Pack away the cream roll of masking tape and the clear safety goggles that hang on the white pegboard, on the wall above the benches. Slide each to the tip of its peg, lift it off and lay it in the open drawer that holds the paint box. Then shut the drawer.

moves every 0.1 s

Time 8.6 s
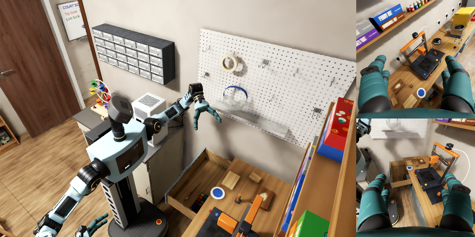C540 R435727346577535553559492419112t519434631i519566631m481566631r481434631e354756362 L542693472526543414405527485111t519566631i519434631m481434631r481566631e506731560

R499499501 L499499501t500499500i500501500m500501500r500499500
L497495503496500505500t500495500i500505500m500505500r500495500
L495489505489500512500
R499500501 L493483508482501520500t500495500i500505500m500505500r500495500
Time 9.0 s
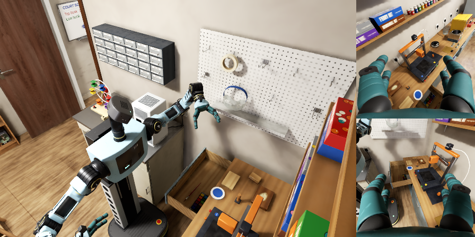C540 R435727346577535553559492419112t519434631i519566631m481566631r481434631e354756362 L541691473523539411403519483107t519562631i519438631m481438631r481562631e507732559

L493480510476502527500t500495500i500505500m500505500r500495500
L493479511473503531500t500495500i500505500m500505500r500495500
L493478512472504534500t500497500i500505501m500505501r500495501
L494477513471506535500t500487502i500521503m500521503r500479503
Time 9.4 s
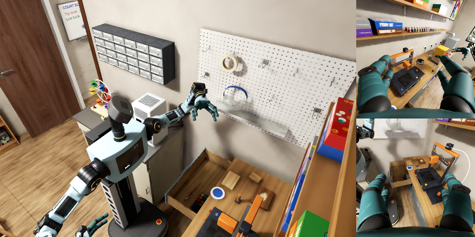C540 R436727346577535553559492419112t519434631i519566631m481566631r481434631e354756362 L538684476510516402403479487096t519556631i519444632m481444632r481556632e508741556

L494476515472507536500t500495501i500508501m500508501r500492501
L495475517472509535500t500487501i500518501m500518501r500481501
L496475519472510535500t500506499i500491498m500491498r500509498
L497475520472512535500r500511498e497526489
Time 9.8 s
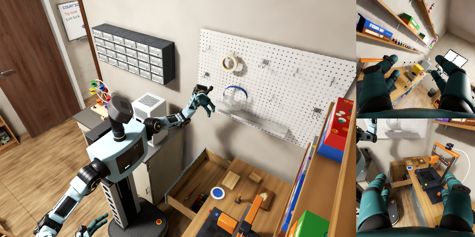C540 R435727346577535553559492419112t519434631i519566631m481566631r481434631e354756362 L537674482500484401420441509079t519549632i519454633m481454633r481546633e509751552

L498476521473513535500i500487498m500487498
L500475523473514535500t500504499
L502476524473515534500
L504476526473516533500
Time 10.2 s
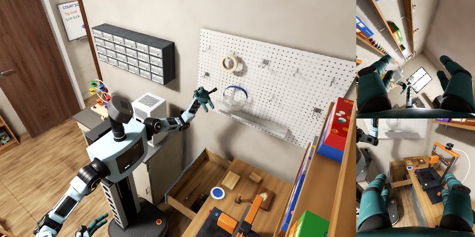C540 R435727346577535553559492419112t519434631i519566631m481566631r481434631e354756362 L537665489497454411453422542095t519556631i519445631m481445631r481556631e508759548

L505477526473518532500
L506478527473519532500
L507479529472521531500
L509481530472521530500
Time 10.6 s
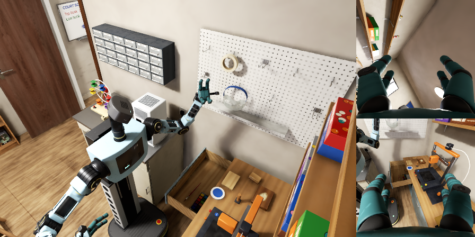C540 R435727346577535553559492419112t519434631i519566631m481566631r481434631e354756362 L540658499502428431495431572095t519556631i519444631m481444631r481556631e506765545

L510482530471522529500
L512484530471523528500
L512485531471524527500
L514487531470524526500
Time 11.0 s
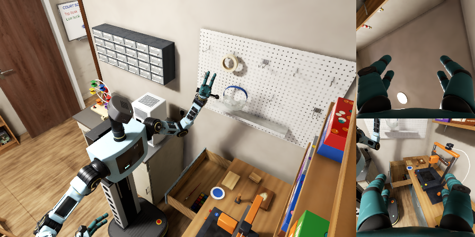C540 R435727346577535553559492419112t519434631i519566631m481566631r481434631e354756362 L544652510513411456534462586095t519556631i519444631m481444631r481556631e505769543

L515489531470524525500
L516491530469524524500
L516493530469524523500
L517495529468525522500
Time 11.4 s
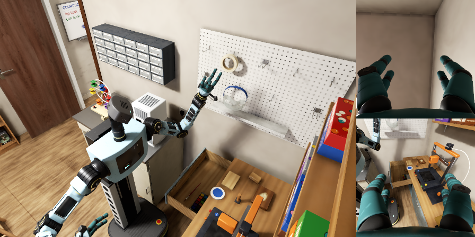C540 R435727346577535553559492419112t519434631i519566631m481566631r481434631e354756362 L550649520531406483563507578095t519556631i519444631m481444631r481556631e505770541

L517497529467525522500
L517499528466524521500
L517501527466524521500
L517504526466523520500
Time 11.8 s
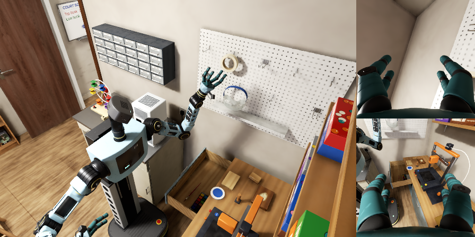C540 R435727346577535553559492419112t519434631i519566631m481566631r481434631e354756362 L557649530552415507574549546095t519556631i519444631m481444631r481556631e509769537

L517506525465523519500
L517508523464522519500
L516509521464522518500
L514510519465520517500
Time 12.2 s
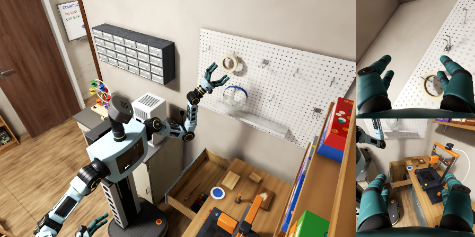C540 R435727346577535553559492419112t519434631i519566631m481566631r481434631e354756362 L564652538572434522567574501095t519556631i519444631m481444631r481556631e516765528

L512510518467518515500
L510510516471514513500
L509509513476512511500
L506507510483508508500
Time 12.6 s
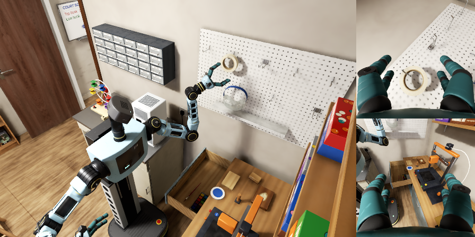C540 R435727346577535553559492419112t519434631i519566631m481566631r481434631e354756362 L568656543585454527553577465095t519556631i519444631m481444631r481556631e522758521

hold
hold
hold
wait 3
L498499503
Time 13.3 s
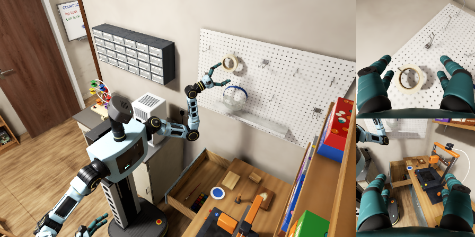C540 R435727346577535553559492419112t519434631i519566631m481566631r481434631e354756362 L569657544586458528550577460095t519556631i519444631m481444631r481556631e523756520

hold
hold
hold
hold
L509504511t500493500i500507500m500507500r500493500
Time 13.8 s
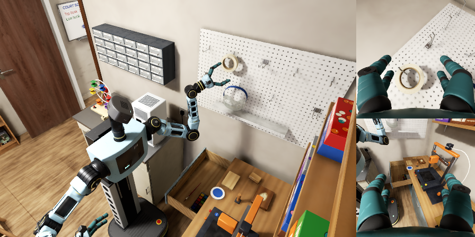C540 R435727346577535553559492419112t519434631i519566631m481566631r481434631e354756362 L568657544586458528550577460095t519556631i519444631m481444631r481556631e523755520

L520509522499500500500t500488500i500511500m500512500r500488500
L530513532t500488500i500511500
L535515537t500489500i500511500m500511500r500489500
L534514538t500497500i500505500m500505500r500495500
